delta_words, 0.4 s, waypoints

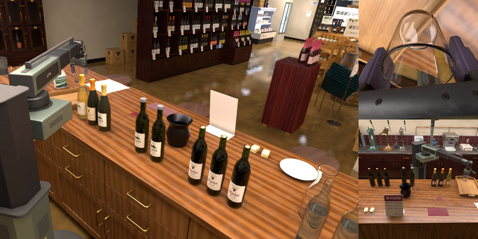R -646 599 1886, 0 100 0, 100 0 6, 78. Base. Camera 852, 4 43 90, 100 -9 0

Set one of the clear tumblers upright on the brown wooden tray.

R left 50 away 8 ccw 2 close 4 B500500500
